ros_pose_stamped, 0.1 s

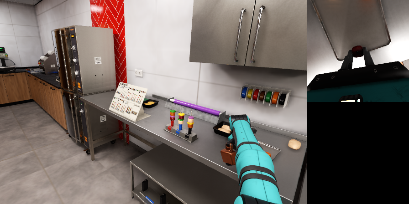R 438 218 47, 34 0 -94, -2 -100 0, 30. Base. Camera -396 -180 602, 52 80 -31, 84 -55 1
pose: {position: {x: 0.4384, y: 0.2177, z: 0.0468}, orientation: {x: 0.985, y: -0.010, z: 0.173, w: 0.001}}
gripper: {position: 0.0295}
base: {forward: 0.0000, left: 0.0000, turn_left: 0.000}

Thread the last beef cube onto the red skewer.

pose: {position: {x: 0.4241, y: 0.2662, z: 0.0998}, orientation: {x: 0.985, y: 0.001, z: 0.173, w: -0.001}}
gripper: {position: 0.0239}
base: {forward: 0.0000, left: -0.0001, turn_left: 0.000}
